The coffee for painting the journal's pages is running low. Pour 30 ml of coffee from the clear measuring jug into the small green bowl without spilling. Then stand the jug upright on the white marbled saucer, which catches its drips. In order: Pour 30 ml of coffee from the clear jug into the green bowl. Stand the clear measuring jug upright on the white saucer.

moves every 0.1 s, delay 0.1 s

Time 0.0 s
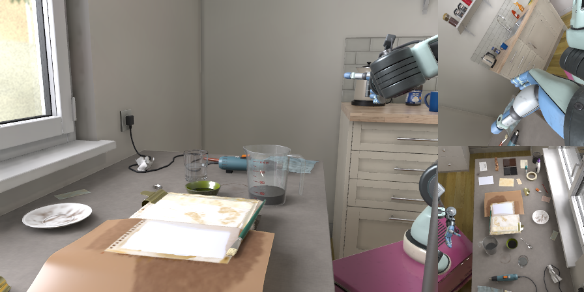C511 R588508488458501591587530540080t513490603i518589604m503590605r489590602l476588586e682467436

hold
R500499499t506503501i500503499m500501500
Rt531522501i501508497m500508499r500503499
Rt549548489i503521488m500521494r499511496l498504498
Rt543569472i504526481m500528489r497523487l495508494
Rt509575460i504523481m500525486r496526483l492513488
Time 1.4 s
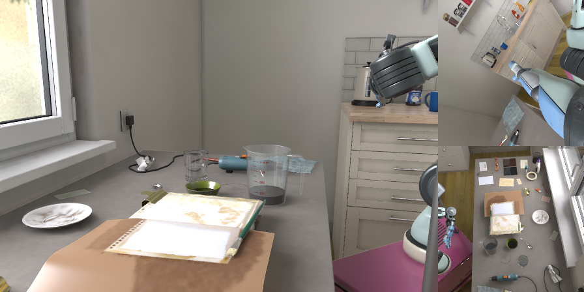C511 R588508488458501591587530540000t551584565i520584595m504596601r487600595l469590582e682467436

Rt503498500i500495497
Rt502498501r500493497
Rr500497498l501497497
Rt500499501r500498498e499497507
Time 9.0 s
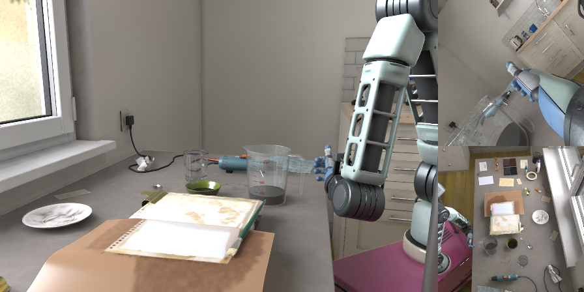C511 R555561482430497572572495569000t554580567i519568588m504571594r489566589l474558576e596468450

R501500500
R501499500
hold
hold
hold
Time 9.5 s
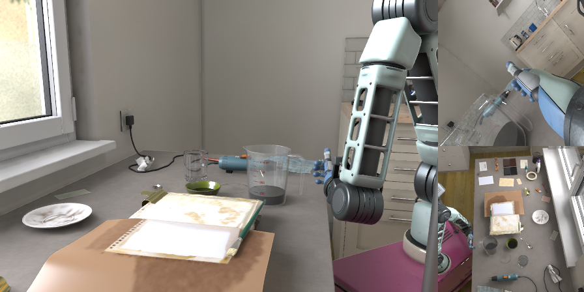C511 R555562482430498572572495569000t554580567i519568588m504571594r489566589l474558576e595469450

R501498499
hold
hold
R500500500
R498500502
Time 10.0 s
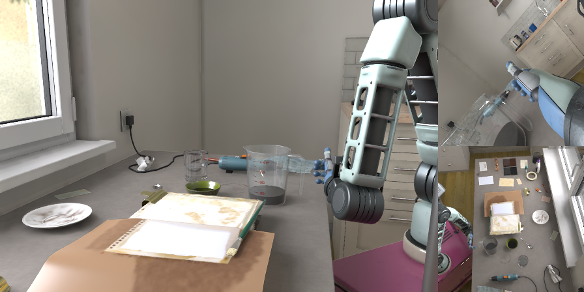C511 R555562482430498572572495569000t554580567i519568588m504571594r489566589l474558576e595468450

R495499505
R491499508
R488499510
R485499508
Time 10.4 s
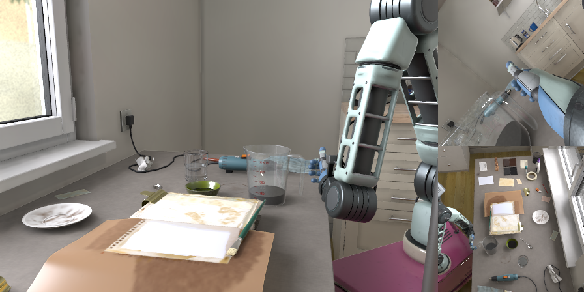C511 R552562485430498572572495569000t554580567i519568588m504571594r489566589l474558576e594469451

R484499503
R485499494
R488500487500499501500
R489500485500496501500
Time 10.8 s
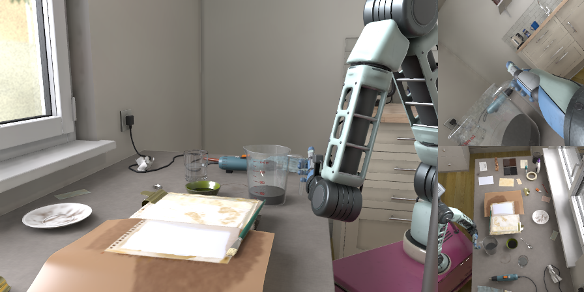C511 R545562484430498572572496569000t554580567i519568588m504571594r489566589l474558576e592470452

R490499487500494500500
R492499491500494500500
R495499494500496500500
hold
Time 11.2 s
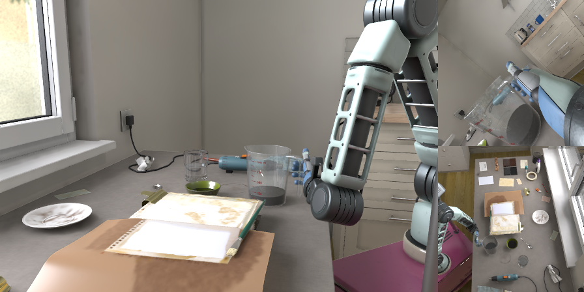C511 R541562480425497566566496575000t554580567i519568588m504571594r489566589l474558576e591471450

hold
hold
R500499500i500489494m500488493r501489494l501491495
R500499501
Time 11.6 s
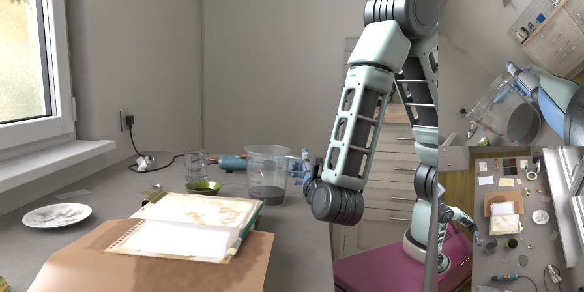C511 R540562479425498566566496575000t554580567i519567588m504571593r489565589l474557576e591471450

R500499502i500490494m500488493r501489493l501491494
R499499502i500491493m500490492r500491492l501493493
Ri500492492m500491491r500492491l501494493
R499500501i499493492m500493491r500493491l500495493
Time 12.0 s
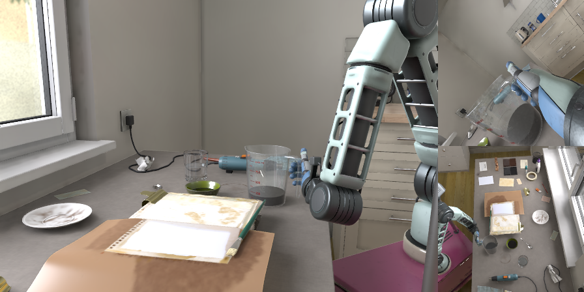C511 R540562480425498566566496575000t554580567i519553579m504554583r490550578l475546567e591471450

Ri499495491m500494491r500495491l499501501
R500499501i500495491m500494490r500495491
Ri500495491m500494490r500495490
Ri500495491m500494490r500495490
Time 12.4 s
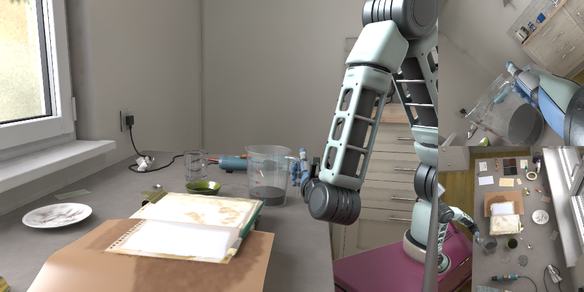C511 R539562480425498566566496575000t554580567i519546567m504546570r490543566l475545567e590471450

Ri500496491m500495490r500496490
Ri500501500m500501500r500501500l501499499
R500497500502499501500i500500499m500500499r500500499
R500493501503500502500i500500499m500500499r500500499l500499498
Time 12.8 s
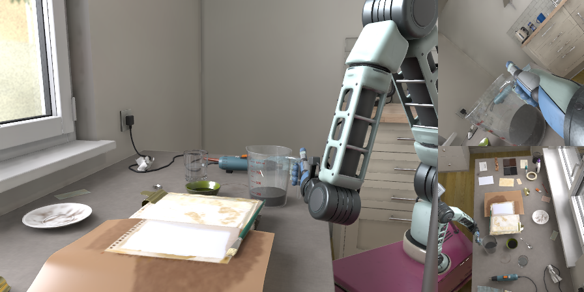C511 R539562480425497566566496575000t555580567i519542561m504542563r490540560l475545567e590471451

R500486502505500503500i500500498m500500498r500500498l500498498
R500480502507500503500t497502500i500500498m500500497r500500498l500498498
R501476502507501503500t494503499l500499498
R501473501507501503500i500500498r500500498
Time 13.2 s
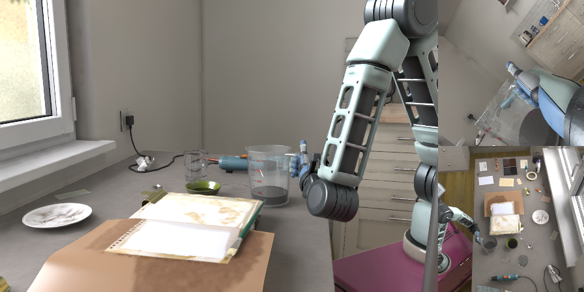C511 R539555481425488565566492575000t553581567i519542559m504542560r490540558l475543564e592470451

R501472501506500503500i500500499m500500499r500500499l500499498
R501476500504500502500t497501499i500500498m500500499r500500499
R500482500503500502500m500500498r500500499l500499498
R500488500t498501500i500500498m500500498r500500498l500499498
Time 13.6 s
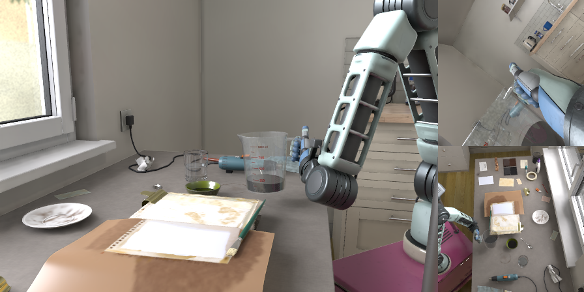C511 R539545482426481564567489574000t547583566i519541558m504542558r490540556l475542562e597467454

R501493500501500501500i500500498m500500498l500499498
Ri500500497m500500498r500500498l500499498
Ri500500497m500500497r500500497
Ri501500497m500500497l500499498
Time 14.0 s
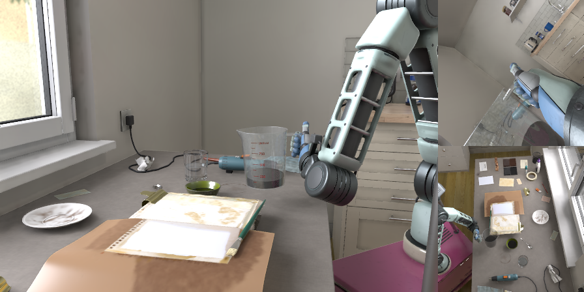C511 R539542482426480564567488573000t546584566i519540557m504542556r490540554l475541560e599466455

Ri501500496m500501497r500500497
R498497501500500499500m500501497r500501497l500499498
R496496503499499498500m500501497
R493494506498499496500t502499500i500500496m500501497r500501497l500499498
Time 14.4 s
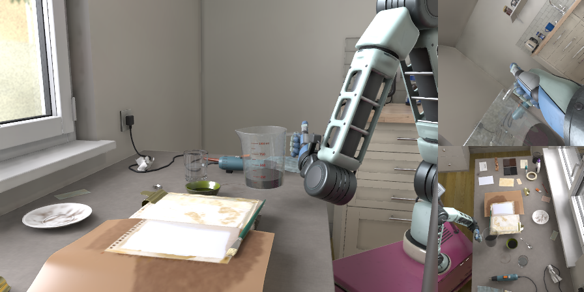C511 R538542482425481564566487574000t546584566i519539555m504542553r490540551l475540558e599465455

R491493508497498493500t505498501m500501496
R488493508496498490500t507497501l500500498
R487494508496498488500t506497501i500501496r500501497l500500498
R486496508495498486500m500501496
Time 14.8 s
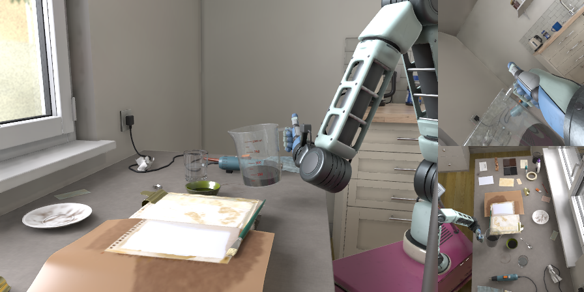C511 R533540486422494563563482576000t552582567i519538553m504541552r490539550l475540555e604463459

R485498508495498485500l500500498
R485500508495499485500r499501497
R486501507495499484500i500501497
R487502506496499485500m500501496l500500498
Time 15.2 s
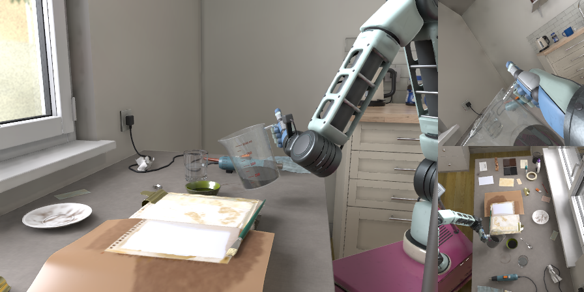C511 R526541489423517561556474579000t554580567i519538552m504540551r490539548l475540553e608461463

R487502505496499486500i500501497r500501497
R489502503497499488500
R492502503497499491500i501501497l500500499
R495502502498500493500r500501497l500500499
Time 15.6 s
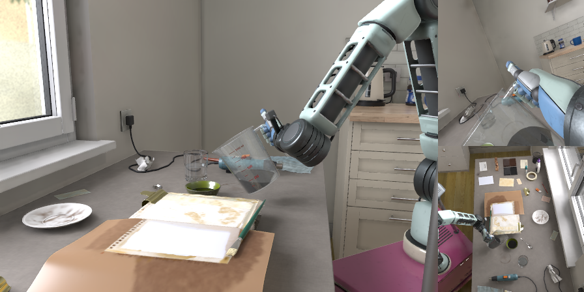C511 R520544491427535558549468581000t555580567i519538551m504540550r489538548l475540551e609460465

R497500501499500496500i500501497
R499499500499500498500l500500499
Rl500500499
Ri500501497l500500499
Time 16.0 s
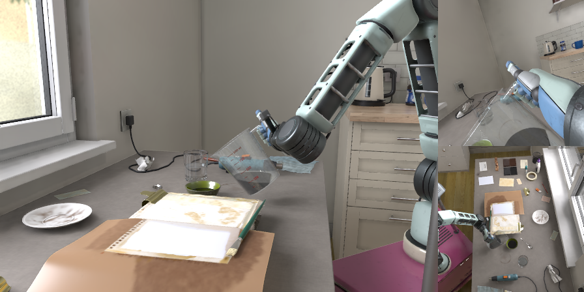C511 R519545492429541558547466582000t555580567i519538551m504540550r490538547l475540550e608460465

Rl500500499
Rl500500499
R499499500499500496500m500501497
R497501501499501492500i501500498r500501498
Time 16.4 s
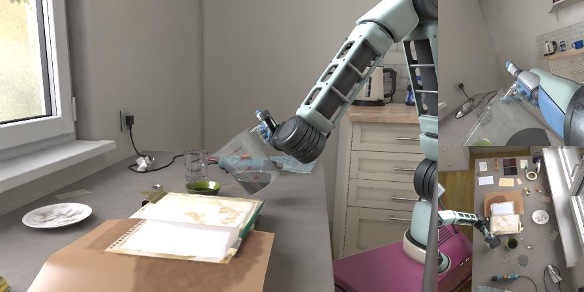C511 R519545492430542558547466582000t555580567i519537551m504540550r490538547l475540549e609460465

R495502502498502489500m500500498r500500498
R492503503498502486500i500500499r500500499
R490504503498501485500m500500499
R489505503497501484500
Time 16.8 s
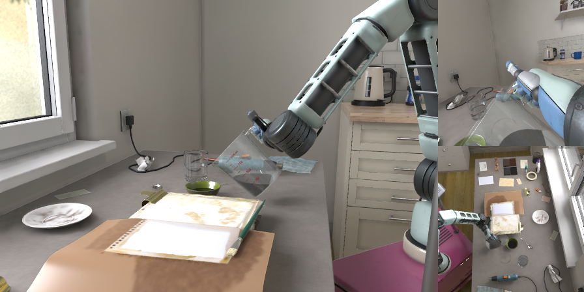C511 R516547493440555558542459581000t555580567i519537551m504539550r490538548l475540549e607461466

R489506504497502484500
R489506504497502485500
R490505503497501487500
R493503502498501490500
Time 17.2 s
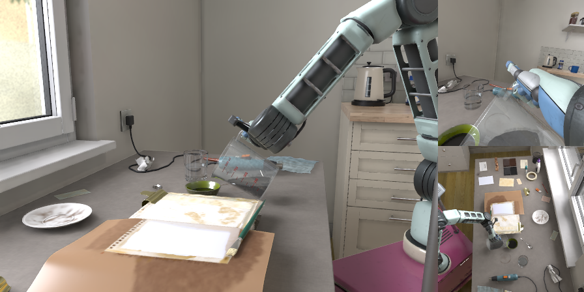C511 R511551495456570557533454582000t555580567i519537552m504540550r490538548l475540549e602463466

R495501502498501493500
R497500501499500495500
R499499500
hold
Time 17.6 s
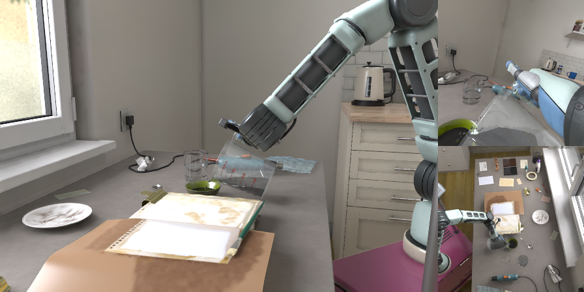C511 R509552496463574556529452583000t555580567i519537552m504539550r490538548l475540549e599464467

hold
hold
hold
R500497499499501498500
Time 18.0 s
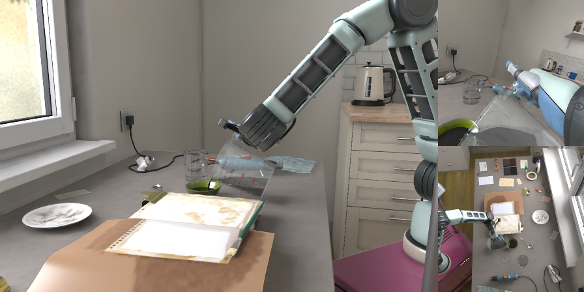C511 R509552496463574556529452583000t555580567i519537552m504539550r490538548l475540549e599464467

R499497500499501497500
hold
hold
R501498499
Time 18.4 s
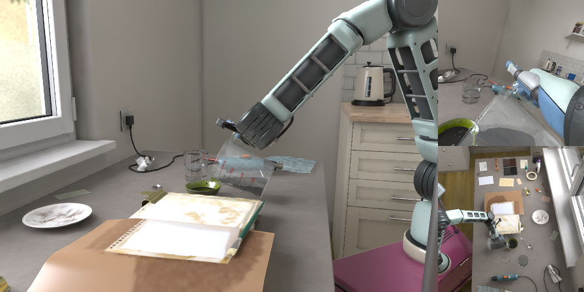C511 R509552496466576556529452583000t555580567i519537551m504539550r490538548l475540549e598464467

hold
hold
R500497500499500498500e501500497
R498497500499500497500
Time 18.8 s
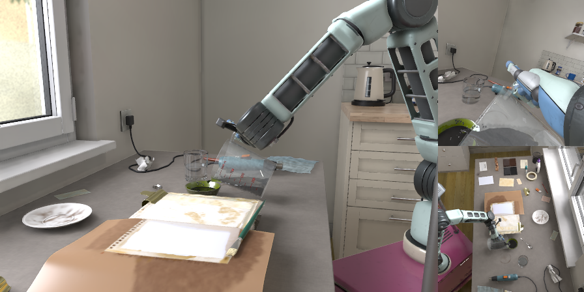C511 R509552496466576556529452583000t555580567i519537551m504539550r490537548l475540549e598464467

R499497499
hold
hold
hold
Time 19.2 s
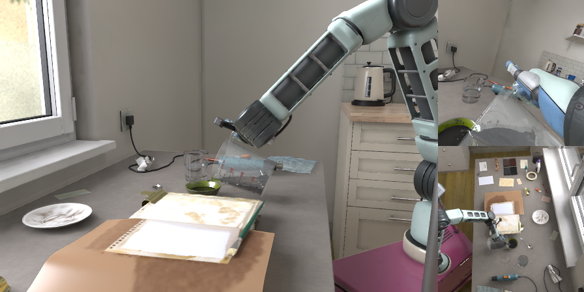C511 R508551496467577555528452583000t555580567i519537551m504539550r490537548l475540549e598464466

hold
Ri500500501m500500501r500500501l500500501
hold
Ri500501500
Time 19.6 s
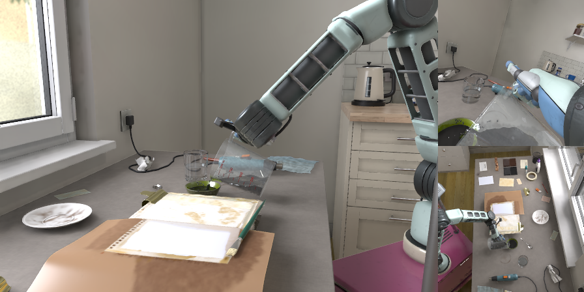C511 R508551496467577555528452583000t555580567i518537552m504539551r490537549l475540549e598464466

Rm500501499
Ri501501498r500501499l500500499
hold
R504499499501500503500i501501495m500502495r500502495l500500498
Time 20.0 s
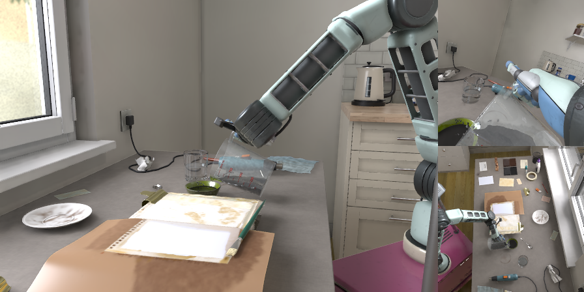C511 R508551496467577555528452583000t555580567i519537552m504540551r490537549l475540549e598464466

R509499497502499508500
R513495496503499512500
R516491495503500515500l500500499
R517490495504500517500m501501496l500500499
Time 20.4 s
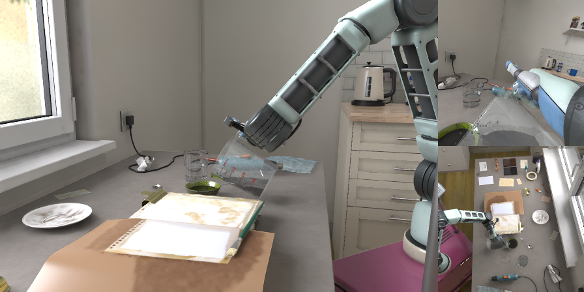C511 R512550495457569558534453582000t556580567i519537550m504539549r490537547l475540548e601463466

R516490496504500518500
R515492496504500517500l500500499
R514492496504500517500
R512493496504500517500l500500499
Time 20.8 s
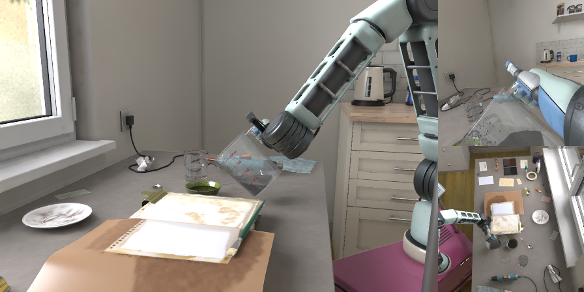C511 R518546494440552561546459579000t556580567i519537550m504539549r490537547l475540547e606461465

R512494496504501518500
R510495497504500518500l500500499
R509495498504500517500
R508495498504500517500l500500499
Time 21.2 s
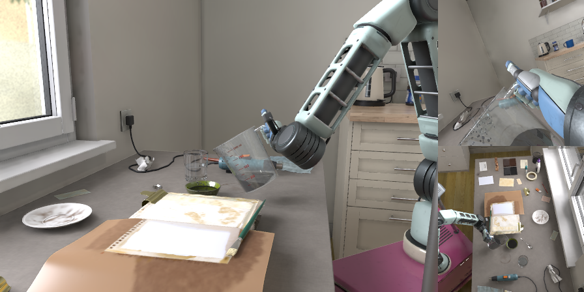C511 R522543493429529564556468577000t556580567i519537550m504539549r490537547l475539546e606461464

R506496497504500517500
R505497498504500516500l500500499
R503497499504501514500
R502497499503501511500
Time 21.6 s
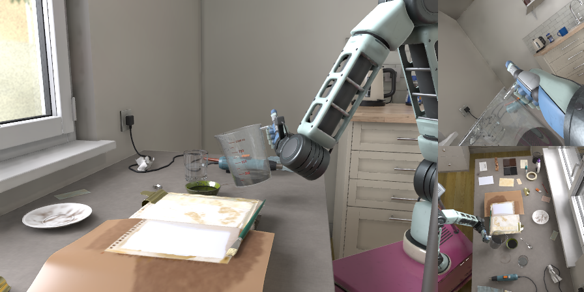C511 R524541492424507565563478575000t556580567i519537550m504539549r490537547l475539546e603463462

R502498499502500508500l500500499
R501498500
hold
R501498500500500501500l500500499
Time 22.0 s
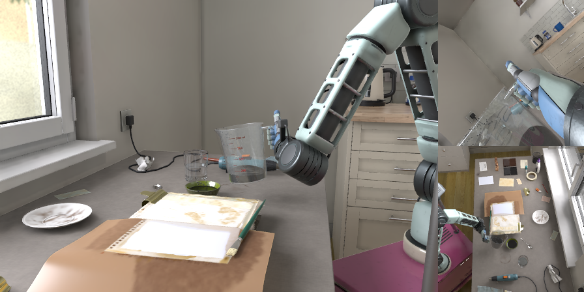C511 R524541492424499565565483574000t556580567i519537550m504539549r490537547l475539545e600464460

hold
hold
hold
Rm500502496
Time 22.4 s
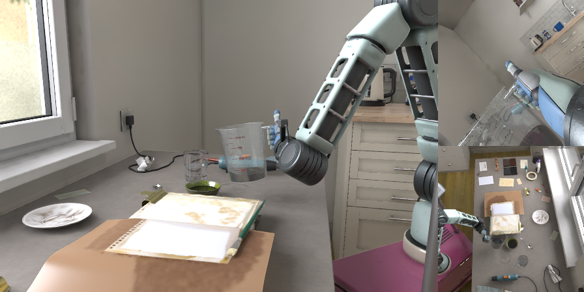C511 R524541492424498565565483574000t556580567i519537550m504539549r490537547l475539545e600464460

hold
hold
hold
hold
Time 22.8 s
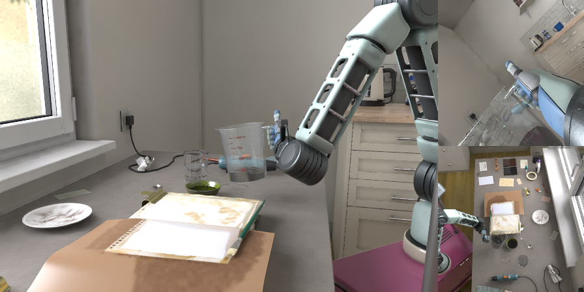C511 R524541492424498565565483574000t556580567i519537550m504539549r490537546l475538545e600464460

hold
hold
hold
Rr500502497
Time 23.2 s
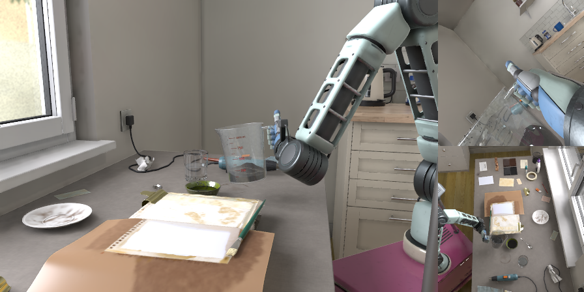C511 R524541492424498565565483574000t556580567i519537550m504539549r490537547l475539545e600464460

hold
hold
hold
hold
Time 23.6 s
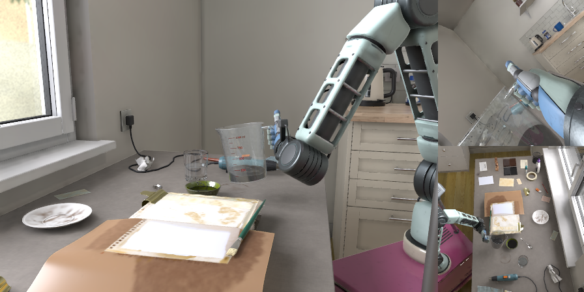C511 R524541492424498565565483574000t556579567i519537549m504539549r490537546l475538545e600464460

hold
hold
hold
hold
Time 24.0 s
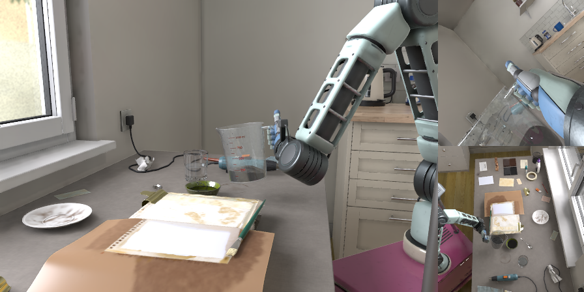C511 R524541492424498565565483574000t556579567i519537549m504539548r490537546l475538545e600464460

hold
hold
hold
hold
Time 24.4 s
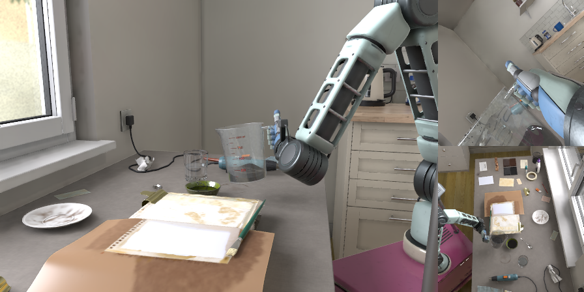C511 R524541492424498565565483574000t556579567i519537549m504539548r490537546l475538545e600464460

hold
hold
hold
hold
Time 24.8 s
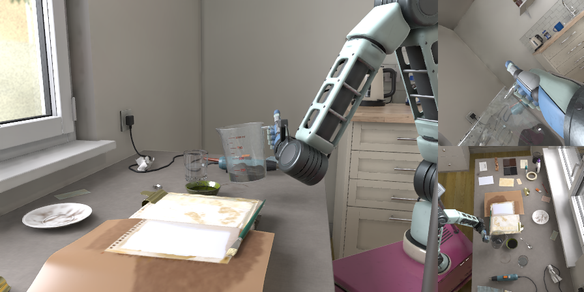C511 R524541492424498565565483574000t556579567i519537549m504539548r490537546l475538545e600464460

hold
Rr500502497
hold
hold
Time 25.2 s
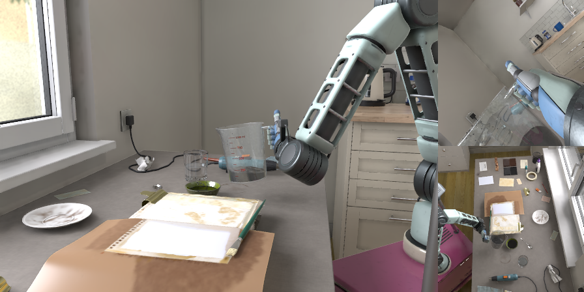C511 R524541492424498565565483574000t556579567i519537549m504539548r490537546l475538545e600464460

Rl500500499
hold
hold
hold
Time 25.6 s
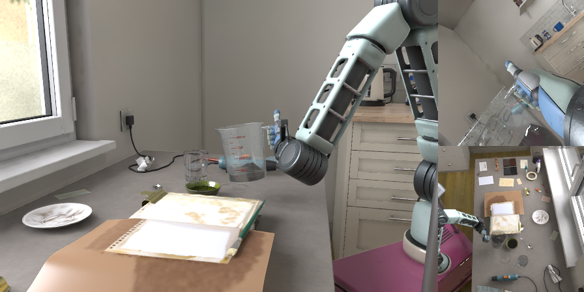C511 R524541492424498565565483574000t556579567i519537549m504538548r490537546l475538545e600464460

Rl500501499
hold
hold
hold
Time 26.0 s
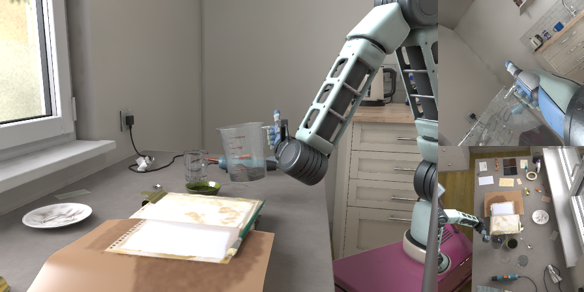C511 R524541492424498565565483574000t556579567i519537549m504539548r490537546l475538545e600464460

hold
hold
hold
hold
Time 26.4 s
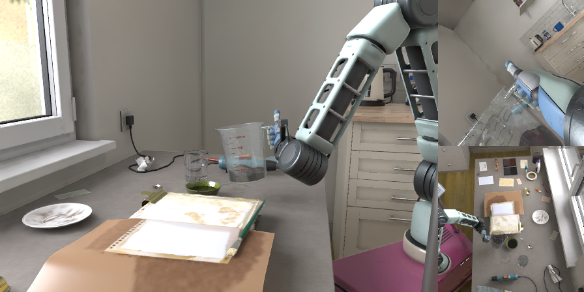C511 R524541492424498565565483574000t556579567i519537549m504538548r490537546l475538545e600464460

hold
hold
hold
hold
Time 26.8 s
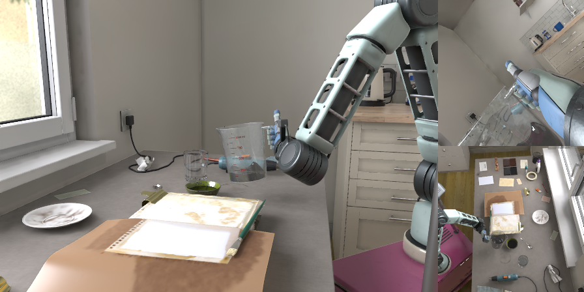C511 R524541492424498565565483574000t556579567i519537549m504538548r490537546l475538545e600464460

hold
hold
hold
hold
